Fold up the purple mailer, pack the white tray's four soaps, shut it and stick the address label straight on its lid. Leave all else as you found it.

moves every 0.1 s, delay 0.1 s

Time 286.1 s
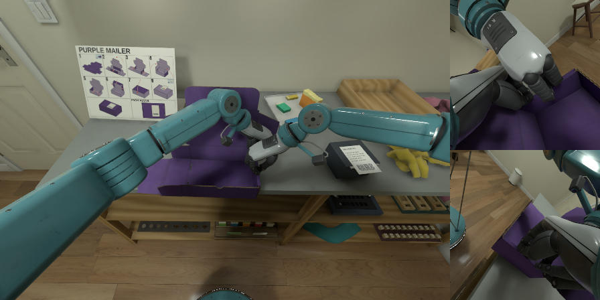C548 R527616331499600501400499501000t512546622i521548623m502550623e607551291 L527616347501600501400501491000t513453622i521450625m503454623e451570300 E500549

R504497500t506522489i499488494m500495497 L493488499t505477487i498518490m502504497
R504486499499501499500t504503498i500500499m500501500 L484474499t503493497i499507496m501499500
R501484499t504489503i500509502m501506502 L468473499500499499500t502511502i500492500m500490502
Rt504488502i501508501m501506501 L452484498500497498500t502508503i500497501m500494502
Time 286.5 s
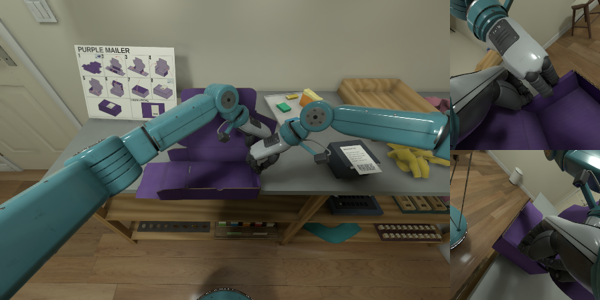C549 R528614330500600500400500502000t511547622i520550624m503553624e607549290 L524611346500600501400500492000t513452622i521450625m503452623e447569300 E500549

Rt503490502 L445493497499496498500t501513502i500493500m501490501
R499500501 L446496493499497498500t501506501i500497500m501496501e447505489
R495500502500501500500t500496500i500504500m500503500e495497504 L450498484499497499500t500509500i500492499m501492500
R490500504500502500500t500497500m500503500e492496506 L454501475498497499500t500502500i500498500m500498500
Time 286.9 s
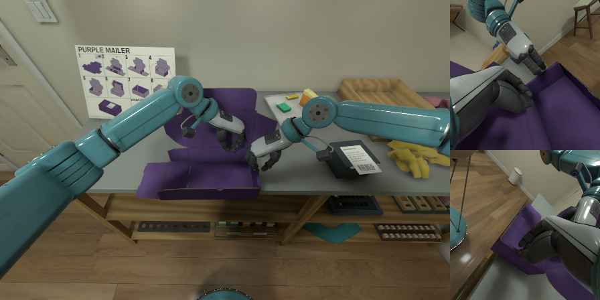C549 R528612330500600500400500502007t515536624i521558625m504558625e608548290 L504606345503600501401503487006t515463624i521443625m504443625e426571297 E500549

R487501505t500495500i500505500m500505500 L457504468498496499500t500507500i500493500m500494500
R487501505500502500500m500503500 L459506463498496500500t500503500i500498500m500498500
R487501505t500495500i500505500m500505500 L460507461497497500500t500508500i500492500m500492500
R487501505501502501500m500503500 L461506460497497500500t500502500i500498500m500498500
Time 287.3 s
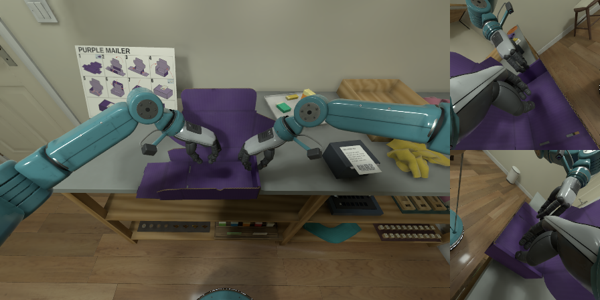C549 R523612332500600500400500505017t515531624i521562625m504563625e604548293 L485607332504600500402504481017t515469624i521437625m504437625e405574287 E500549

R487502505t500495500i500505500m500505500 L461507460497497500500t500507500i500493500m500493500
R488502505500501500500t500497500m500503500 L460508462498497500500t500502500i500498500m500498500
R489505505500501500500t500495500i500505500m500505500 L459514471498497500500t500507500i500493500m500493500
R490509505500501500500i500503500m500503500 L457521481497498499500t500502500i500498500m500498500
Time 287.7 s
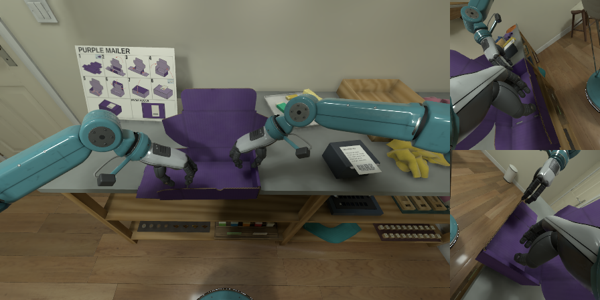C549 R518613334499600501400499507026t515526624i521568625m504567625e600548296 L468610315504600497403503477029t515475624i521431625m504431625e387573270 E500549

R492513506500501500500t500494500i500505500m500505500 L456528491497498499500t501507500i500493500m500493500
R493514506500501500500t500497500i500503500m500503500 L455532497498498500500t501502500i500498500m500498500
R493515506t500495500i500505500m500505500 L455534499498498500500t500507500i500493500m500493500
R493516506i500503500m500503500 L458532499t500511500i500490500m500489500
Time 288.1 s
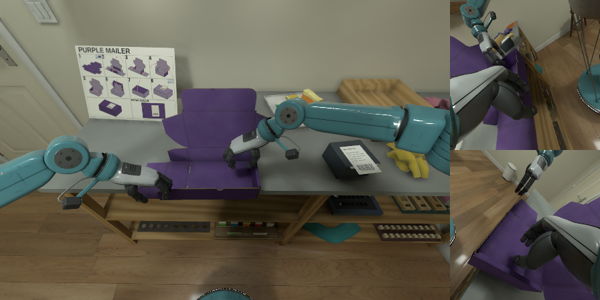C549 R514617336499600500400499508036t515521624i521572625m504572625e595551298 L450621310505600494404504474040t515480624i521426625m504426625e377569256 E500549

R492516506t500494500i500505500m500505500e489507504 L473521499499499500500t500516500i500485500m500484500
R493517506500501500500t500497500i500502500m500503500e489507504 L490508499t500518500i500483500m500483500
R494520506t500495500i500504500m500505500e489510502 Lt500519500i500482500m500483500
R495525504 Lt500518499i500486500m500482500
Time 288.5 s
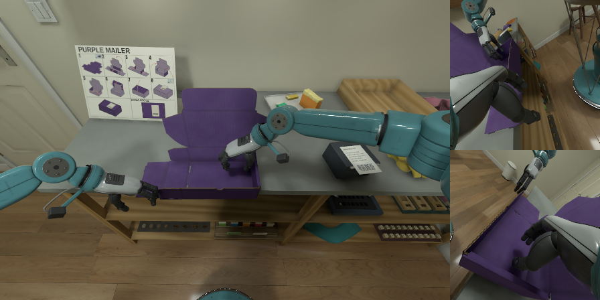C549 R511624339499600500400499509046t515516624i521577625m504577625e591555299 L439629309506600493404504472069t515495624i522411625m504411625e374567251 E500549

R497527502
R499526501 Li500495499m500494500
R500516500
R500506500 Lt500501500
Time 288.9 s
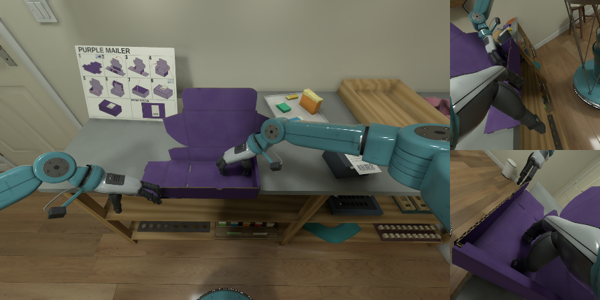C549 R509634340499600500400499509052t515513624i521580625m504581625e586562299 L439629309506600493404503472096t515511623i522396625m504394626e374567251 E500549

hold
Rt500501501
Ri500501501
hold
R502506499500500501500 L500500501
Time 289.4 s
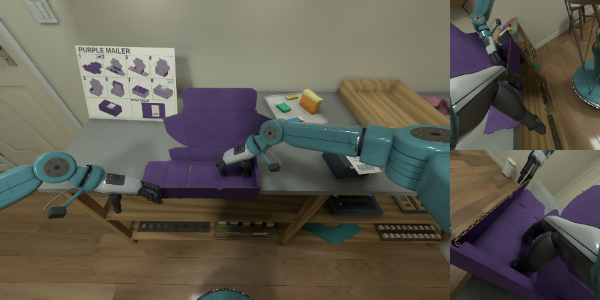C548 R509634341499600500400499510053t515513624i521580625m504581625e586562299 L439629310506600493404503472096t515512623i522395624m504394626e374568251 E500549

L500500502
hold
Rt500501500
Ri501501499
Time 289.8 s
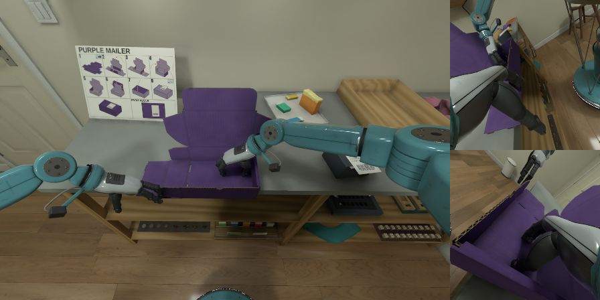C548 R509634341499600501400499510052t515513624i521580625m504581625e586562299 L439629310506600493404503472096t515512623i522395624m504394626e374568251 E500549

hold
Lm500500499
Lt505497501i500497499m500499500
Ri499499500 Lt534476502i501487494m500496499
Lt557445489i503473484m500478495
Lt554419469i504468477m500464486
Lt517410453i504476481m500466484
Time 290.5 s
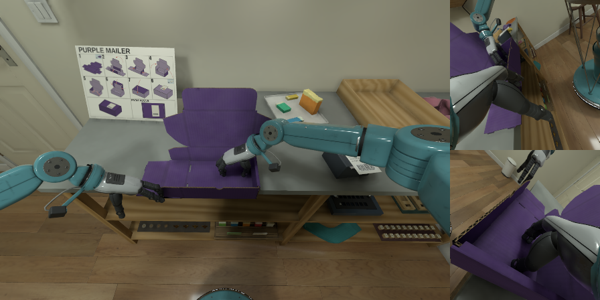C548 R509634341500600501400500510052t515513624i521580625m504581625e586561299 L439629310506600493404503472092t547492624i523383619m504388625e374568251 E500549

Lt488433461m500478486
Li501494493
Lt488487493i501499499m499497498
Lt494501505i502502502m499519511
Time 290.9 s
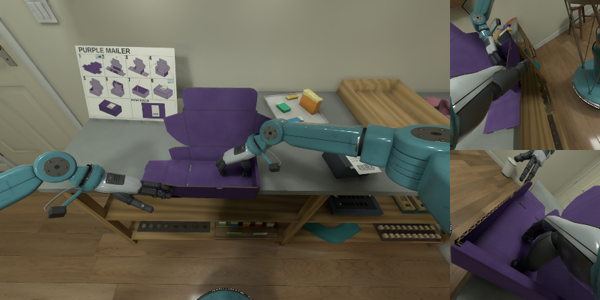C548 R509634341500600501400500510052t515513624i521580625m504581625e586561299 L439629310505600493404503472030t564403578i526362603m506355610e374568251 E500549

Lt491511513i503512510m499577511
Lt482517516i503518513m499603473
Lt476518512i502519512m500580442
L500501500i501513507
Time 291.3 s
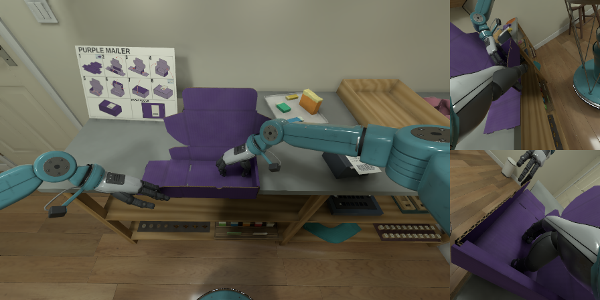C548 R509634341500600501400500510052t515513624i521580625m504581625e586561299 L439629310506600493404503472000t551409589i529374614m505427621e374568251 E500549

Rt501501501 Lt489507502i500505502
Lt497503500i500502500m500499493
Lt499502500i500500499m500500497
L501504508i500500499
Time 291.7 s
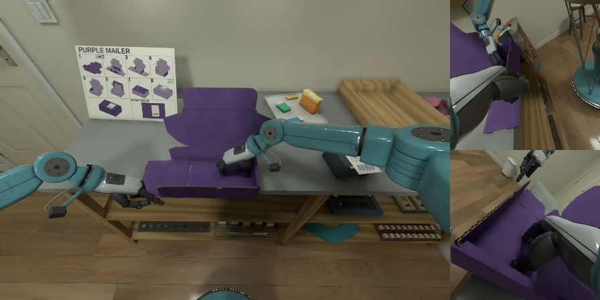C548 R509634341500600501400500510052t515513625i521580625m504581625e586561299 L439629310506600493404503472000t533421594i529391623m505460565e374568251 E500549

L503510521500500499500i500497498
R501507499t501500500 L506511534500502498500i500496498
L509507541501505497500
L516503540501508496500i501497498
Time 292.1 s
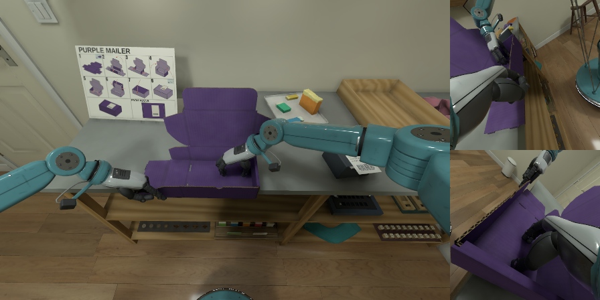C548 R509634341500600501400500510052t515513625i521580625m504581625e586561300 L440632317507599493404505473000t533422595i528394624m505460564e379573257 E500549

L525503536501509495500i500496498
L533505527501510495500i500495497
L538507516501510495500i500494496e528510526
Rt500501499 L537507505501511496500e524507519
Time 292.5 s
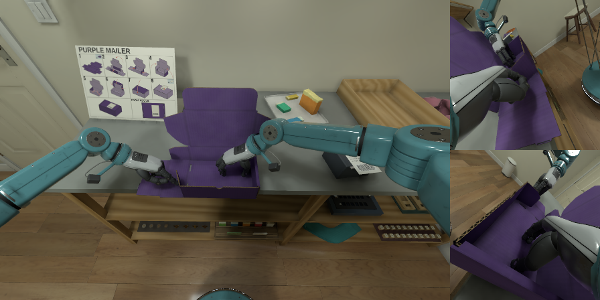C548 R509634341500600501400500510052t515513625i521580625m504581625e586561299 L449634332513599492402512486000t533422595i529395625m505460564e392580271 E500549

L532505497501513497500i500495495
L527503493501515498500i500496496
Rt500501500 L521502492500516499500i500497496
Ri500501501 L514500494500513500500i501496497
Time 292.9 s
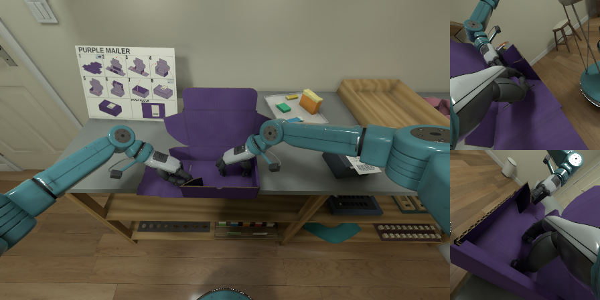C548 R509634341499600501400499510053t515513624i521580625m504581625e586562299 L463636332517598491402517505000t533422595i528391620m505460564e401583278 E500549

Ri501501501 L507500497i501497498
hold
Rt500502501 Li501499500
hold
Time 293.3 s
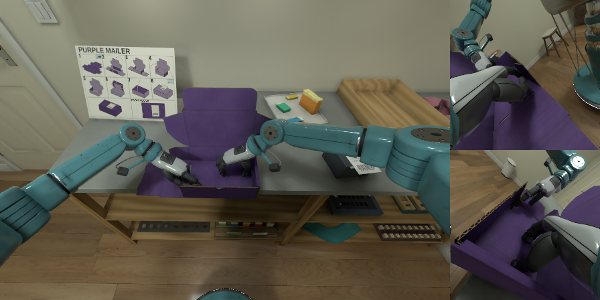C548 R509634341499600501400499510052t515513624i521580626m504581625e586562299 L467636330516598489403517516000t533422595i528388618m505460564e405583281 E500549

Li501500501
Li501500501
Li501500502
hold
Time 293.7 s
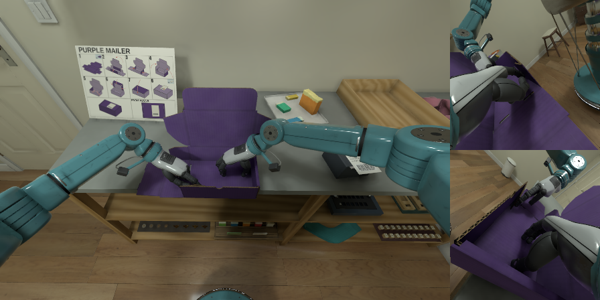C548 R509634341499600501400499510052t515513624i521580626m504581625e586562299 L467636330516598489403517516000t533422595i529388619m505460564e405583281 E500549

Li500501501
Li500501501
Ri500501499 Li500501501
Li500502501
Rt499501500 Li500502502
Ri499500500
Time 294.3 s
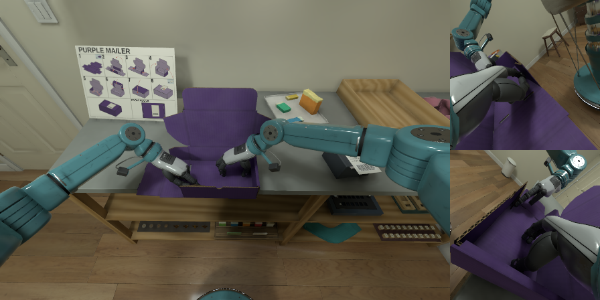C548 R509634341499600501400499510053t515513624i522581625m504581625e586562299 L467636330516598489403517516000t533422595i529389621m505460564e405583281 E500549

hold
Li500503501
Li500504501
hold
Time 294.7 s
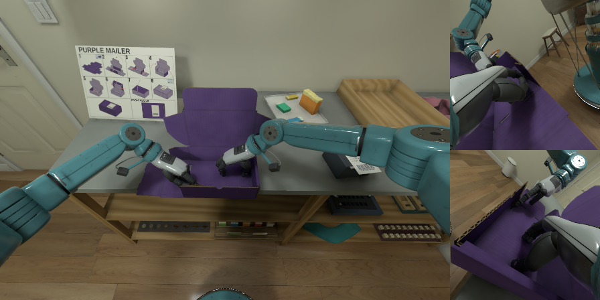C548 R509634341500600501400500510053t515513624i521581625m504581625e586561299 L467636330516598489403517516000t533422595i529391622m505460564e405583281 E500549

Li500501500
Li501499499
Li501498499
Li501497499
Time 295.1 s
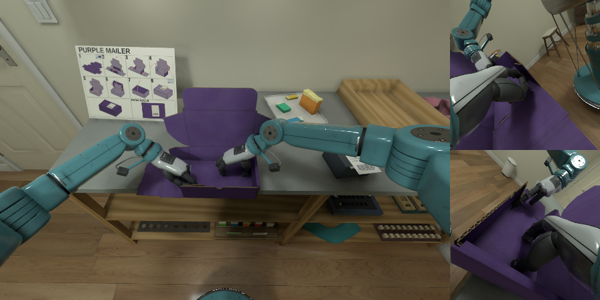C548 R509634341500600501400500510053t515513624i521581625m504581625e586561299 L467636330516598489403517516000t533422595i528394623m505460564e405583281 E500549

Li501495498
L493499502501497500500
L481497504503489500500i500496498
L472495506504484500500
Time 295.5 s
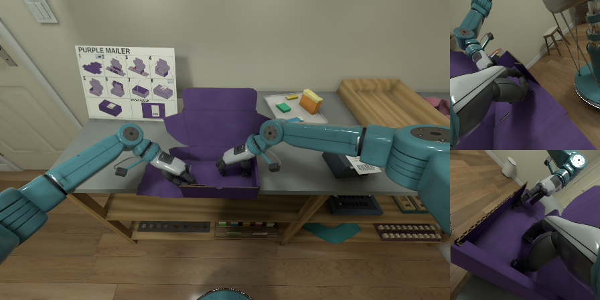C548 R509634341500600500400500510053t515513624i521581625m504581625e586561299 L465636330516598491402517512000t533422595i529389621m505460564e404583280 E500549

L470494507504482500500
L469495507504483500500
L465496506504486500500i500502501
Rt500502500 L460497506502490500500
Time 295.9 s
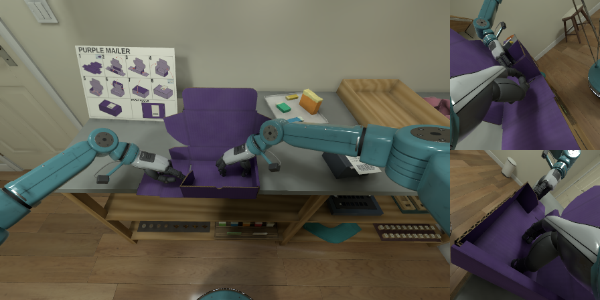C548 R509634341500600501400500510053t515513624i521581625m504581625e586561299 L452633333517599501402517489000t533422595i529388620m505460564e393581271 E500549

L454499507501495500500e485489490
L457501512500495501500
L468501521499490502500
Rt500502501 L479500528499485504500
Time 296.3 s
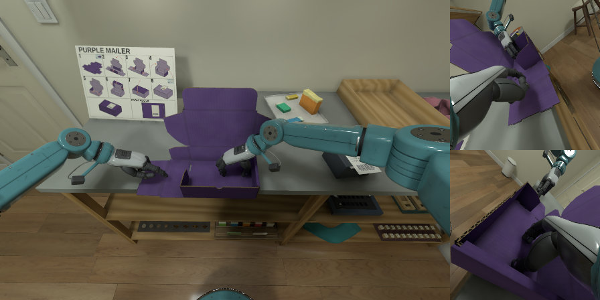C548 R509634341500600501400500510053t515513624i521581625m504581625e586561299 L434633337516599504404516479000t533422595i529390621m505460564e386578266 E500549

L486500532499483505500
L492500536498483506500
L500501540497484506500
Rt501501500 L512500536497488506500
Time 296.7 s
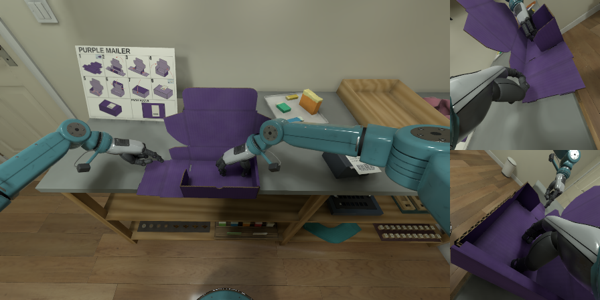C548 R509634341500600501400500510053t515513625i521581625m504581625e586561300 L429633351508600504411509456000t533422595i529390621m505460564e390577271 E500549

L526500523498493504500
L530499504500497502500
L523499485501499500500
Rt500501500 L514500470502501499500e479501478
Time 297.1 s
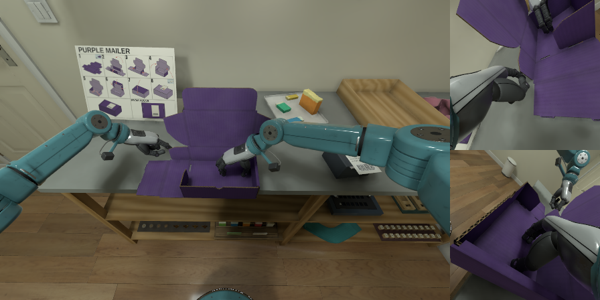C549 R509634341500600501400500510052t516514625i521581625m504581625e586561299 L438632357503600502415504448000t533422595i529390621m505460564e397577279 E500549

L513501463502502497500e475500472
L519501464502502495500
L528502470502503495500
L536505482502503495500
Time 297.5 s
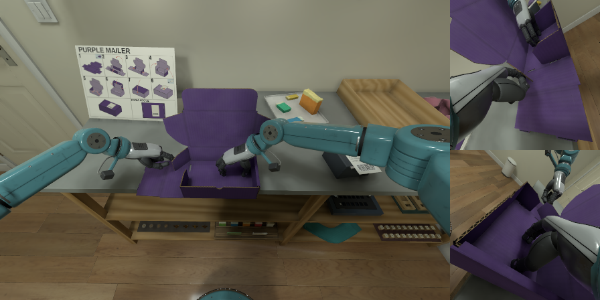C548 R509634341500600501400500510053t515513624i521581625m504581625e586561299 L445632343508600505414509450000t533422595i528390621m505460564e388577269 E500549

L541509495502503495500
L533509502502503496500i501500500
L517505503
hold
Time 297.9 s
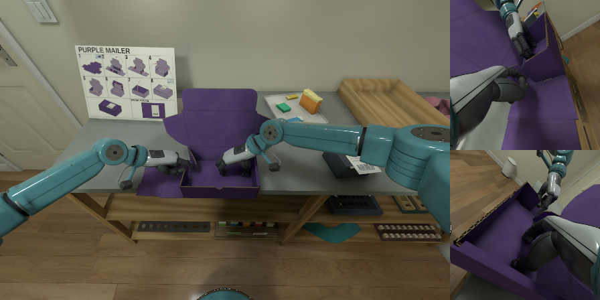C548 R509634341500600501400500510053t515513624i521581625m504581625e586561299 L460635341514599508413516453000t533422595i528391622m505460564e391582269 E500549

Li501499499
Rt500502500
Li501498499
L507501506500498499500
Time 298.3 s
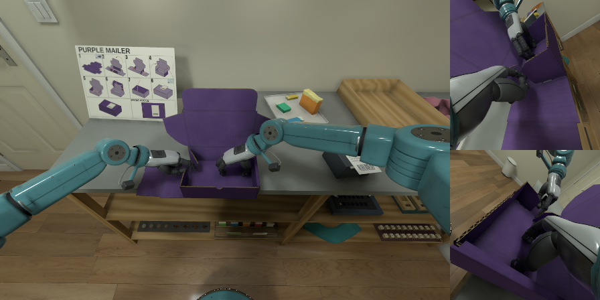C548 R509634341500600501400500510053t515513624i521581625m504581625e586561299 L460635341514599508413516454000t533422595i529392621m505460564e392582269 E500549

L520502517500495499500
L523502519501494499500
L513501511i499498500
L503501503500499500500
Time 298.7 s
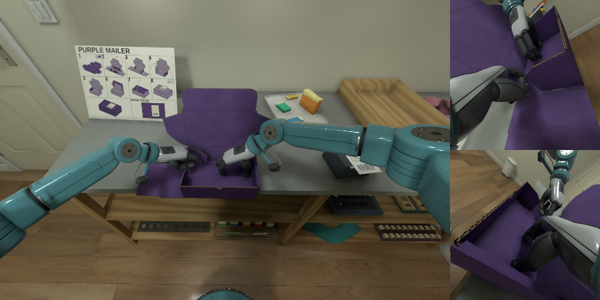C549 R509634341500600501400500510052t515514624i521581625m504581625e586561299 L467636346515598509416517449000t533422595i530391621m505460564e397584273 E500549

hold
hold
Li499498499
hold
hold
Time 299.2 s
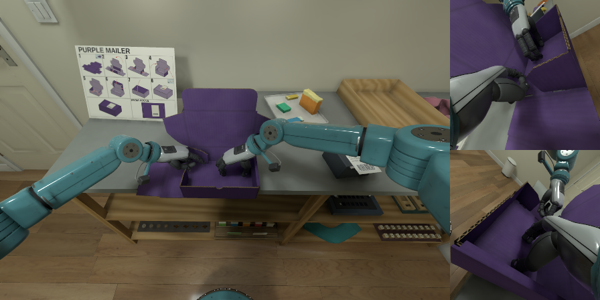C548 R509634341500600501400500510052t515513624i521581625m504581625e586561299 L467636346515599509416517448000t533422595i529389621m505460564e398584274 E500549

Rt500501500 Li500500499
hold
Li500501500
hold
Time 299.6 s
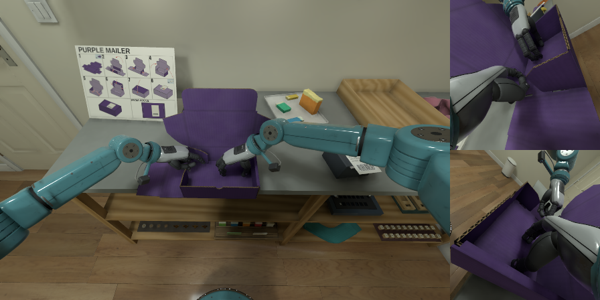C548 R509634341500600501400500510053t515513624i521581625m504581625e586561299 L467636346515599509416517448000t533422595i529389620m505460564e398584274 E500549

Ri501499500 Li499501501
hold
hold
Rm500500501
Rt500502501
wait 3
Rm501500500 L483497493500504500500
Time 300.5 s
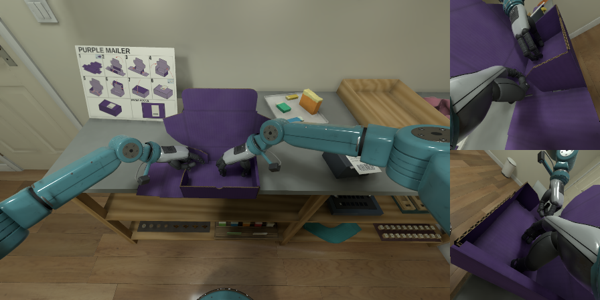C548 R509634341499600501400499510052t515513625i522580625m504580626e586561299 L467636346515598509416517448000t533422595i528390621m505460564e398584274 E500549

L466493486500508500500
L456491483500511500500
L456491485500512499500i501500500
Rt500502500 L452493489500514498500
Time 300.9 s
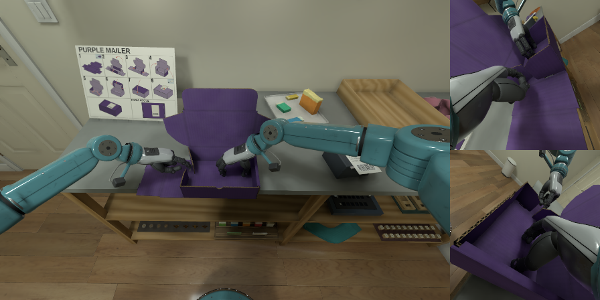C548 R509634341500600501400499510052t515513625i522580625m505580626e586561300 L453633341515598508411517459000t533422595i528390621m505460564e391581269 E500549

L447495492501514497500
Rt500501499m499500499 L449497484503511496500
L454500473504506495500e477488470
L459502464505502494500
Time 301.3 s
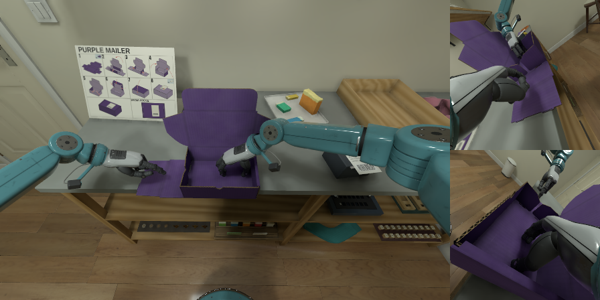C549 R509634340500600501400500510052t515513624i522580625m504580625e586561299 L433631334522597508406523475000t533422595i529390621m505460564e384577262 E500549

L461504460506499493500
Ri499500500 L462505457507498493500
Rm500500501 L464504460507498494500
Rt500502501i499501501 L477502476504499496500
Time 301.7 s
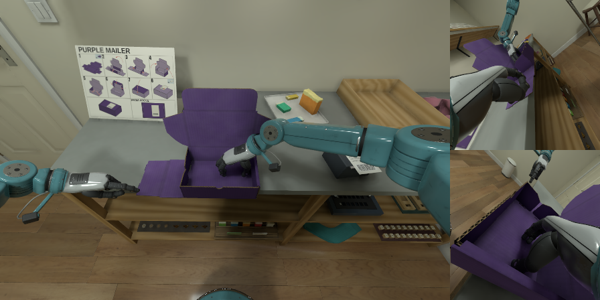C548 R509634341499600501400499510052t515513624i521580625m504580625e586562299 L417632317531594518409534477000t533422595i529390621m505460564e374570244 E500549

Rt500502501 L492502492
hold
Ri500501500
Rm500501500
L500500500500500500500t500501502i499500500m500500501
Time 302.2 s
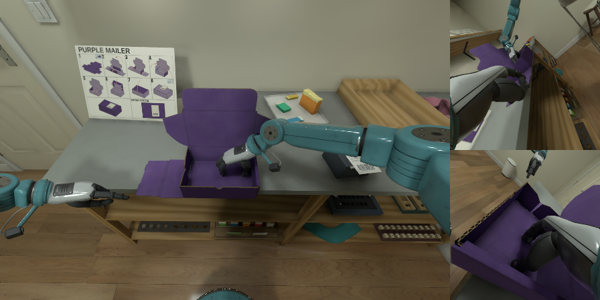C548 R509634340499600501400499510052t515513624i521580626m504580626e586561299 L413632313533592520410537477000t533422595i529390621m505460564e371566238 E500549

Ri501501500 Lt499515515i497501501m500502512
Lt493546531i495502502m500490541
Lt488574528i494503502m499459557
Rt500502500 Lt486573515i495503502m499435547
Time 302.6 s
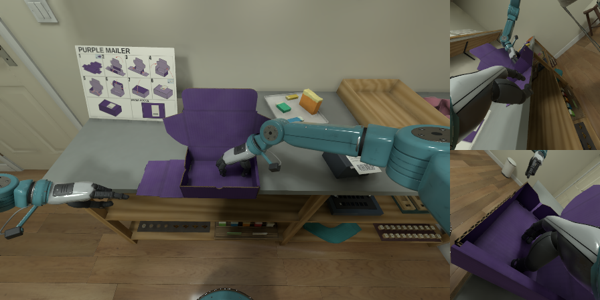C548 R509634341499600501400499510052t515513624i521581626m504580625e586561299 L413632313533592520410537477007t530447617i525391623m505460590e371566238 E500549

Lt488551500m499443522
Lt492526496m500469504
Lm500488499
Rm501500499 Lm500495500
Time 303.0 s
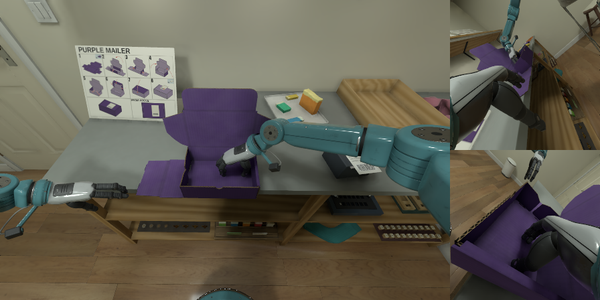C548 R509634341499600501400499510052t515513624i521581626m504580625e586561299 L413632313533592520410537477096t516510624i522394624m504397626e371566238 E500549

Ri500500499
hold
Rm500500501 L499504502501500499500t500498501i500503501m500503500
Rm499500501 L498510503502501497500m500503500
L496514503503501495500t500495501i500504501m500505500
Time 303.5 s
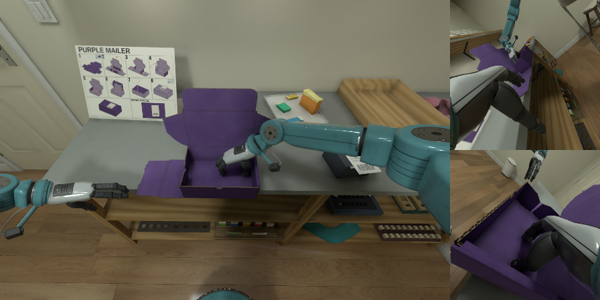C548 R509634341500600501400500510052t515513624i521581625m505580625e586561299 L413632313533592521410538477096t515512623i521394624m504394625e371567238 E500549

Ri500500501 L495515504504501494500t500494502m500499500
L498522505504501494500t500491502i500505501m500501500
L503533507505502493500t500498500i500501500e521533515
Rt501502500 L508542507505503492500t500496501i500503501m500503500e529538522
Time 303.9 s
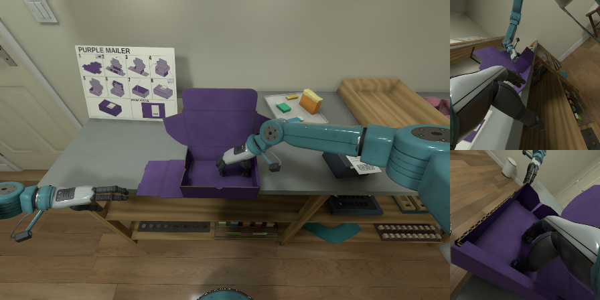C548 R509634341500600501400499510052t515513624i521581625m504580625e586561299 L412639315541588525413546481093t515506625i521399625m504396625e376576240 E500549

L512545509505503491500t500494501i500505501m500504500e537537530
L517536510504502493500t500502500i499500500m500499500
Ri499499500 L522519511t500504499i500498499m500501500
L518500509i500497499
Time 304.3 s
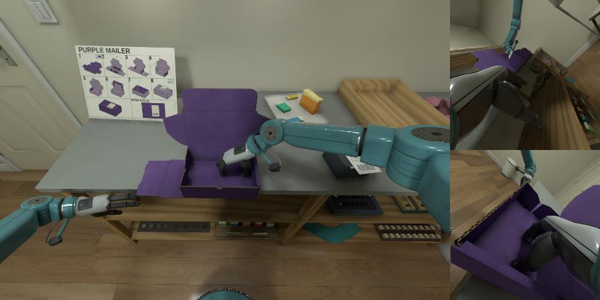C548 R509634341499600501400499510052t515513624i522581626m504580625e586561299 L417655319553580529419558488084t515501626i521404626m504400625e389591251 E500549

L509484506t500498500i500501500m500503500
L502472504t500493501i500505501m500503500
L501463503499500501500t500490501i500506501m500504500
L503461504499500501500t500493501
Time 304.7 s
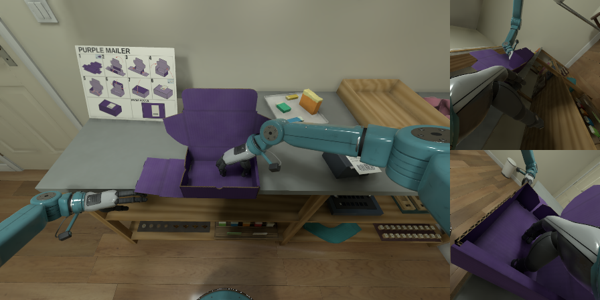C548 R509634341499600501400499509052t515513624i521580626m504580625e586562299 L422651321552580529419557489086t515502625i521402626m505402626e388590249 E500549

Rm500501500 L507464504498500501500t500494500i500504500m499502500e483480494
L510469505498501501500t500497500m499501500e486482498
Rt501502501i500499500 L513473505498502502500t500497500i500503500m500502500
Ri500499499 L516476505498502503500
